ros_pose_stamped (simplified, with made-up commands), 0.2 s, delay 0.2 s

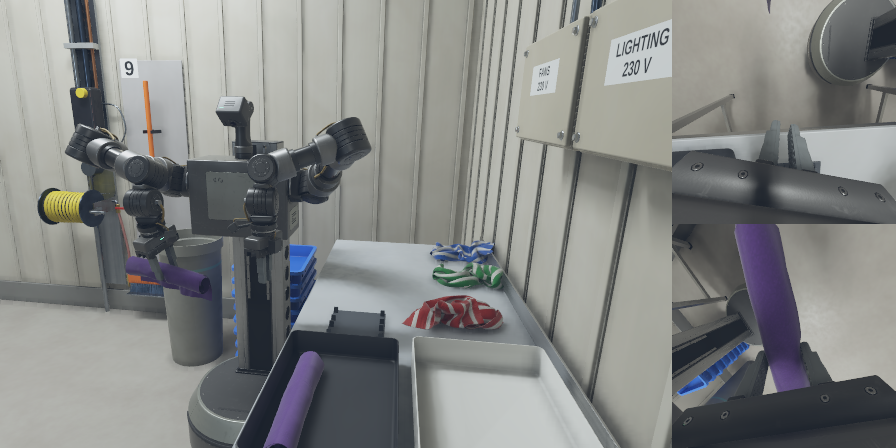R 475 -79 127, -25 7 -97, 92 -28 -26, 44. L 476 204 127, 0 0 -100, -96 29 0, 13. Base. Camera 1515 544 558, -96 -14 -25, -15 99 1
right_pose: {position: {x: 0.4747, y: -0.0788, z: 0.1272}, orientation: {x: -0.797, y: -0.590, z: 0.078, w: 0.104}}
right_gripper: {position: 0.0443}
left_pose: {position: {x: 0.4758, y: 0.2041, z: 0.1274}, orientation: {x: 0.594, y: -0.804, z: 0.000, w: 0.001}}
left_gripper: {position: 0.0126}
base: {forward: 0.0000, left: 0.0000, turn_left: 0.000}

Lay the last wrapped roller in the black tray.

right_pose: {position: {x: 0.4748, y: -0.0788, z: 0.1280}, orientation: {x: -0.797, y: -0.590, z: 0.078, w: 0.104}}
right_gripper: {position: 0.0385}
left_pose: {position: {x: 0.4758, y: 0.2040, z: 0.1274}, orientation: {x: 0.594, y: -0.804, z: -0.001, w: 0.000}}
base: {forward: 0.0176, left: 0.0000, turn_left: 0.001}
